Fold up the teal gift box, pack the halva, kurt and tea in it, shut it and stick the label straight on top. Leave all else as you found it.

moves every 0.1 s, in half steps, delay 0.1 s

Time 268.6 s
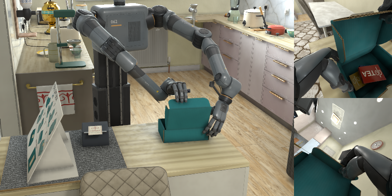C519 R541643654514547413507412454000t516538622i524551623m506552624r487552621e461593689 L569680671445580526501470595083t516503623i528404625m506403625r483403621e572593755

R495510535532500505500t500499500i500501500m500501500r500501500
R495500538536502507500i500502500r500502500
R495494532539500507500t500500499i500502500m500501500r500502500e482478478
R498488520539500507500t500500499i500502500m500501500r500502500e478474476
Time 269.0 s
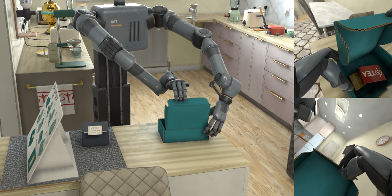C519 R540643662511567426510425434004t516534623i524554624m506556625r487554621e458589685 L570680671445580526501470595083t517503624i528404625m506403625r483403621e572593755

R500484513539500507500t500497499i501505500m500505499r499507500e474476477
R502476509538500505500t501490500i501514500m500514499r499512500e475476479
R502470506538500505500t501483500i502522500m500522499r499517500e477476480 Lt498498500
R504464502536500507500t500483501i503527499m500519499r498518500e479478484
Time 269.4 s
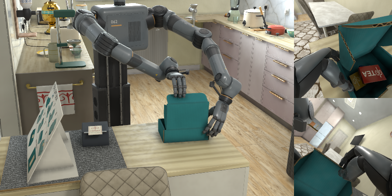C519 R540639665509583445513444418019t517529623i525563624m506564624r486562621e453584680 L570680670445579526501469595084t517504624i528404625m506403625r483403621e572593755

R507462499536500507500t500490500i501513500m500511500r499512500e480474485
R509464495536500507500i500502501m500503501r499507500 Lt498497500
R512466490533500506500t500499500
R526476479533500506500
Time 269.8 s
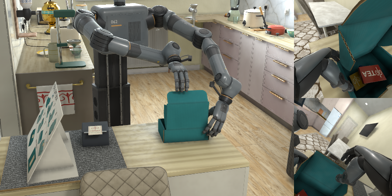C519 R541631666504596473515473405047t517516623i527579624m506579625r485578621e449579678 L570680671445579526501469595083t517504624i528404625m506403625r483403621e572593755

R540488467533500506500m500499500 Lt498497500
R550494463532500505500
R548498461529500505500
R531500475517500502500
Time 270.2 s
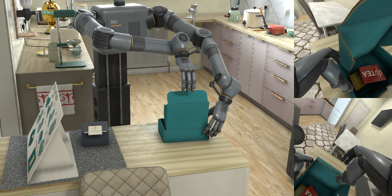C519 R550629660501600495515495401046t517515623i526578625m506578625r485578621e456578681 L570680670445579526501469595084t517504623i528404625m506403625r483403621e572593756

R511500491504500499500
Lt498496500
hold
hold
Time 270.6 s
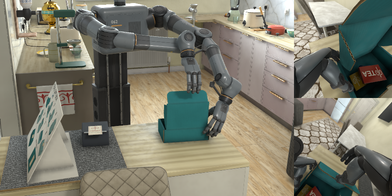C519 R552629658500600500515500401046t517515623i526578625m506578625r485578621e457578681 L570680671445579526501469595084t517504623i528404625m506403625r483403621e572593756

Lt498496501
hold
R503502497
hold
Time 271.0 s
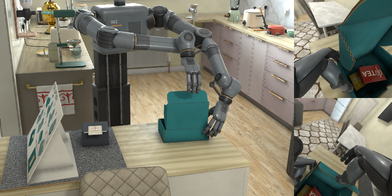C519 R552629657500600500515500401046t517515623i526578625m506578625r485578621e457578681 L570680671445579526501469595083t517504623i528404625m506403625r483403621e572593756

hold
hold
R513510484 Lt498495501
R524518473
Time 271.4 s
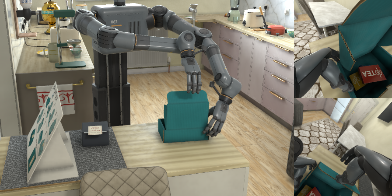C519 R553630656500600500515500401046t517515623i526578625m506578625r485578621e458578682 L570680671445579526501469595083t516503624i528404625m506403625r483403621e572593756

R519524492e518504513
R508524522e507504505 Lt499496501
R497520541
R490516549
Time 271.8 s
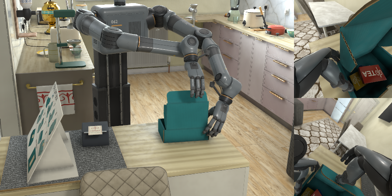C519 R556635659500600500515500401046t517516623i526578625m506578625r485578621e460580684 L570680671445579526501469595083t517503624i528404625m506403625r483403621e572593755

R490516549
R492520548 Lt498496500
R494524546t500499501
R494526546
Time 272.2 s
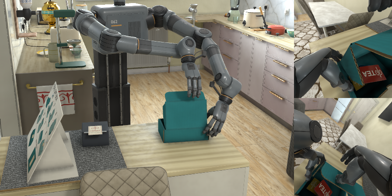C519 R554640671500600500515500401045t517517624i526578625m506578625r485578621e459583684 L570680671445579526501469595083t517503624i528404625m506403625r483403621e572593755

R495528545e504508505
R494532541t500498500e505512506
R495534538e503518507
R493540536
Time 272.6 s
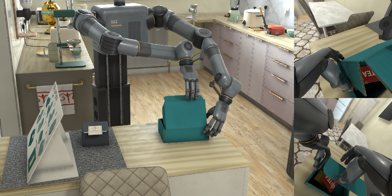C519 R552647680500600500515500401045t517516624i526578625m506578625r485578621e460586685 L570680671445579526501469595083t517503624i528404625m506403625r483403621e572593755

R495540535497500500500t500498500
R496542534492500499500t500498500
R495544532485500497500
R495544529479500496500 Lt499495500
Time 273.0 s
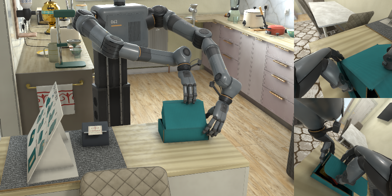C519 R551656687502600491515491402048t517514624i526578625m506578625r485578621e462591688 L570680671445579526501469595083t517503624i528404625m506403625r483403621e572593755

R498536520473500496500
R499526511467500494500t500501500e524508524
R499518506464500493500t500502500
R501514502462500495500 Lt499496501
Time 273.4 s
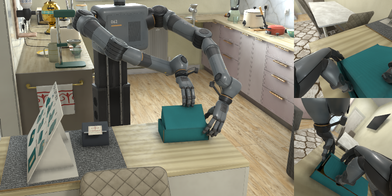C519 R551660689505595470515469406048t517513624i526578625m506578625r485578621e466594693 L570680671445579526501469595083t517503623i528404625m506403625r483403621e572593756

R502514499462502495500t500503500
R502512493467502494500e514524530
R504506476482500497500e497524513
R507504458500500500500t501503500
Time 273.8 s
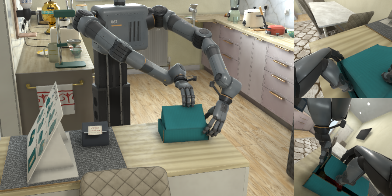C519 R552662686508586450513449415048t516514624i526578625m506578625r485578621e469599699 L570680671445579526501470595082t517502624i528404625m506403625r483403621e572593755

R507508451518500503500
R506514454528500506500t502504499
R503510469520500502500
hold
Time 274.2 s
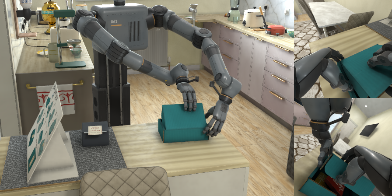C519 R552664680506593463514462408046t517515623i526578625m506578625r485578621e465598695 L570680671445579526501469595083t517503624i528404625m506403625r483403621e572593755

Rt501503500
Lt499497501
R502504496
R499510506487502500500
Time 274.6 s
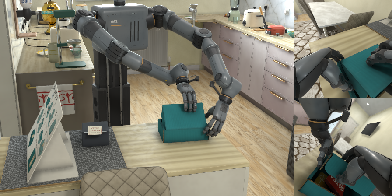C519 R552664680506593463514462409046t517516623i526578625m506578625r485578621e465598695 L570680671445579526501470595082t517503624i528404625m506403625r483403621e572593755

R497516518475502497500 Lt499497500
R498522520473500496500t501502501
R500526516482500497500e505538532
R500520510500500500500t501501501i500499500e490536516
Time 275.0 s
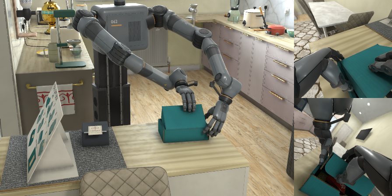C519 R552668684508585448512447416046t517516624i526579625m506579625r485578621e468604701 L570680671445579526501470595083t517503624i528404625m506403625r483403621e572593755

R501514504518500503500
R500508500528500503500t501502500i500498500
R500504497531500503500m500498500
R500504497521500504500
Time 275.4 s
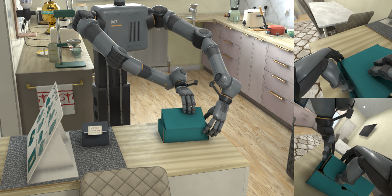C519 R552669685506593464513464408047t517516624i526579625m506580625r485578621e464605699 L570680671445580526501470595083t517503624i528404625m506403625r483403621e572593755

Rt500503499i500498500m500496500
Ri500497500
Rm500495500
Rt500501500
R502508496
R501508492m500494499 Lt500497500
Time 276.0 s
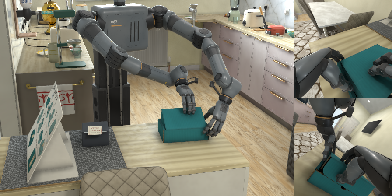C519 R552669685505593465513464408046t517517624i526578625m506580625r485578621e464605698 L570680671445580526501470595083t517503624i528404625m506403625r483403621e572593755

R502510490t499501500
R502510490
R501512492m500496500
R502516493 Lt500498501
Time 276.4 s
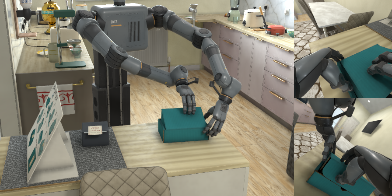C519 R552668684506594465514465407046t517514624i526576625m506578624r485578621e464605698 L570680671445580526501470595082t517502623i528404625m506403625r483403621e572593756

R500520497
R500522500t500504500i500501500 Lt500499501
R498524501
R500524503
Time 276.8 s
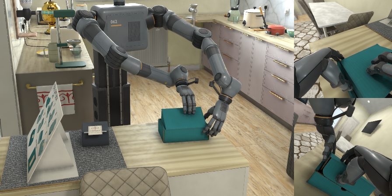C519 R552669685506593464513464408047t516515624i526578625m506579624r485578621e464605699 L570679671445580526501470595082t517502624i528404625m506403625r483403621e572593755

hold
Rm500493501
R499522498m500492501 Lt500500499
Rm500491500
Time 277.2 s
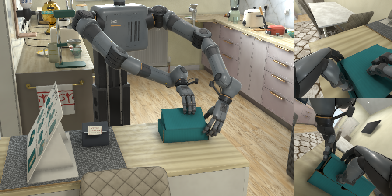C519 R552669685506593464513463408047t517517624i527579625m506581625r485578621e464605699 L569679671445580526501470595082t517502624i528404625m506403625r483403621e572594755

Ri500497500
Rm500490500
R501514494504498502500t501501500i500496500m500489500
R501506492503496500500 Lt500500501
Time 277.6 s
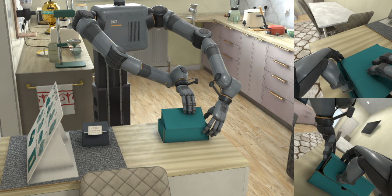C519 R552669685506593463514463408047t517516624i526579625m506580625r485578621e464605699 L569680671445580526501470595083t517503623i528404625m506403625r483403621e572594756

R501508489500498500500t501501500m500489499
R503510487497500500500t500502499m500491498 Lt499499501
R501514489496500498500
R501516489497500500500t500505499i500501500m500494498
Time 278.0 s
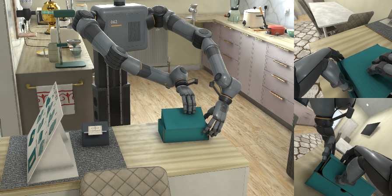C519 R552668684507592460514460410047t517512623i526576625m506575625r485578621e464605699 L570680671445580526501470595083t517503624i528404625m506403625r483403621e572594756

R501516489498500501500t500506500i500502500m500495499
Rt500507500m500496499
R502514490t500507501m500497499
Rt500508501
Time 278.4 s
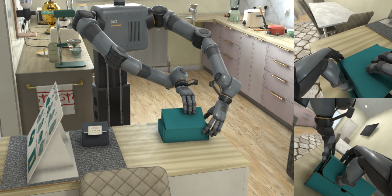C519 R552669684507591460515459410047t517513623i526577625m506576624r485578621e464605699 L569679671445580526501470595082t517502624i528404625m506403625r483403621e572594756

Rm500497499 Lt499500499
R500508490503500500500t501508500m500497499 Lt499501499
R500500490506500501500m500498500
R500496490508500501500m500500501
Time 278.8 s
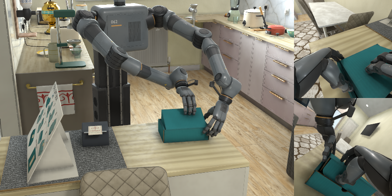C519 R552669683506593463515462409045t517514624i526577625m506575624r485578621e464605698 L570680671445579526501470595084t517504623i528404625m506403625r483403621e572594756

Rt501508500 Lt499499500
Rm500501501 Lt499498500
R499504493501502502500t501508499
Rm500501500 Lt499498501
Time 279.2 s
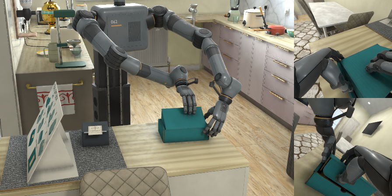C519 R552668683506593464515464408045t517516624i526577625m506576624r485578621e463605698 L570680671445580526501470595084t517504623i528404625m506403625r483403621e572594756

hold
hold
R501508494e503496500
R502512499t500505499
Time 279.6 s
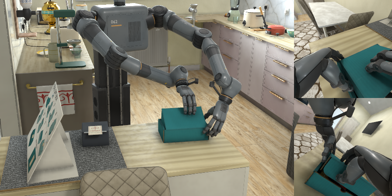C519 R552669683506593464515464408044t517517624i526578625m506578624r485578621e464604698 L570680671445580526501470595083t517504624i528404625m506403625r483403621e572593756

R501514502503500500500m500500501
R501514502506500501500
R500512503508500501500
R499510506508500501500t501505500
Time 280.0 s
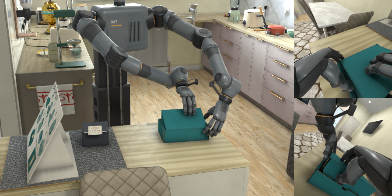C519 R552670684506594467515466407047t517517623i526579625m506580625r485578621e464605698 L570680671445580526501470595084t517504624i528404625m506403625r483403621e572593756

Rm500497500 Lt499498500
Rm500496500
R500506500i500498500m500495500
Rt501503500 Lt499497500
Rm500494500 L500502500
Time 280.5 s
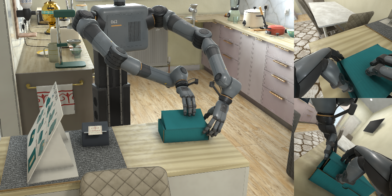C519 R552670685506594467515467407046t517517624i526579625m506580625r485578621e464605698 L570680671445579526501470595084t517504623i528404625m506403625r483403621e572593756

Rt500502500m500494499 L509486498
Ri500498500m500494499 L522464498
Rm500494499 L538444500t500499500e515468509
R498506501506500501500t500502499m500494499 L545434502500498500500t501501500e516462507
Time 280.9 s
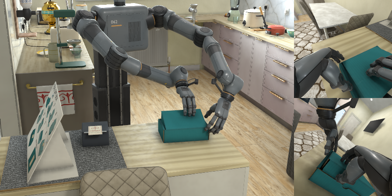C519 R552671685506594468515467407046t517516624i526578625m506579625r485578621e464605698 L574673671445580526501470595081t516501623i528404625m506403625r483403621e575590757

R497510505517500505500m500493499 L536424507e523456520
R495516509528500506500 L521418514t501502500e530454535
R495520509535500505500 L517414517e529452539
R496520508532500505500t500498501i500501500m500496499 L514418517e522454531
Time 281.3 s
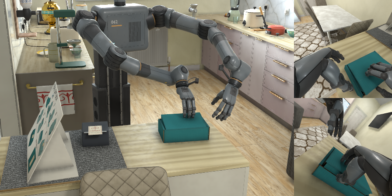C519 R551674686503599484516484403042t517518623i526577625m506576624r485578621e461606696 L580655673445580525500470595083t517503623i528404625m506403625r483403621e581580763

R497502505521500504500 L507450512
R500476500m500499500
R502452496t500499500m500503501
R500444497m500505501e498476481
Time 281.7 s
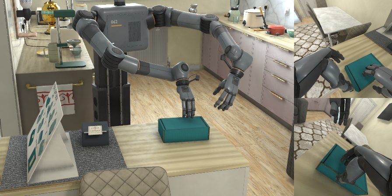C519 R551669688501600494516493401043t517516624i526578625m506574624r485578621e460604694 L582649675445580525500470595083t517503623i528404625m506403625r483403621e582576766

R497464500 L499500498
R498486501
hold
hold
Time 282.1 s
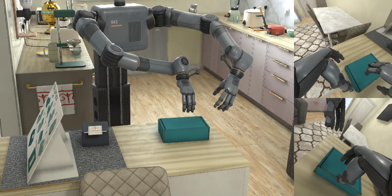C519 R551664687501600494516493401046t517516624i526578625m506578625r485578621e460602692 L581649674445580525500470595083t517503623i528404625m506403625r483403621e582576765

hold
hold
hold
R498500501
hold
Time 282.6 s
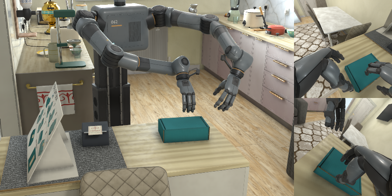C519 R551665687501600494516493401046t517516624i526578625m506578625r485578621e460602692 L581649674445580525500470595083t517503623i528404625m506403625r483403621e582576765

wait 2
Rt500499500i500502500m500499500
Rt500493501i501508502m500490495r501494498
Rt500483501i502518501m500475480r502475487
Rt500476499i502522499m500469461r503465468
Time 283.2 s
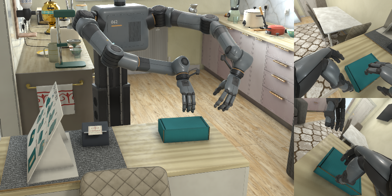C519 R551665687501600493516493401054t517505625i528591627m506560612r486562614e460602692 L581649674445580525500470595083t517503623i528404625m506403625r483403621e582576765

Rt500478497i502519497m500479462r502470454
Rm500490474r500487462
Rm500499488r500497478
Rm500498493
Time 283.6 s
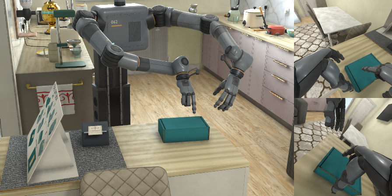C519 R551665687501600493516493401071t517488622i529605624m506544579r487541570e460602692 L581649674445580525500470595083t517503623i528404625m506403625r483403621e582576765

Rm500500496r500499496
R481486492t500505501i499490501r500500498 Lt500493500i499506500m500505500r501506500
R449466475506500501500t500511502i498485501m500500499 Lt500488500i499511500m500511500r501512500
R426454459508500501500t500513502i498485501 L496502498496508498500t500487500i499512500m500512500r501513500
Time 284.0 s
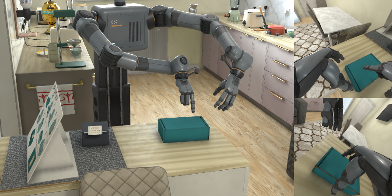C519 R546661685501600495516495401063t517490623i528596625m506544575r487540567e454601688 L582649675445579525500470595072t517498624i528409625m506408625r483409621e582576766

R417450454510500502500t500512501i499488500e418478446 L490506498489522496500t500488500i499511500m500512500r501512500
R415456455510500502500i499488500e414476454 L487510497486530496500t500488500i499512500m500512500r501512500
R414466454510500502500i499489500e409482463 L490512498483532495500t500489500i499512500m500512500r501512500
R414478454511500504500t500503498i499488500e406482470 L490512498483532495500t500491500i499512500m500512500r501512500
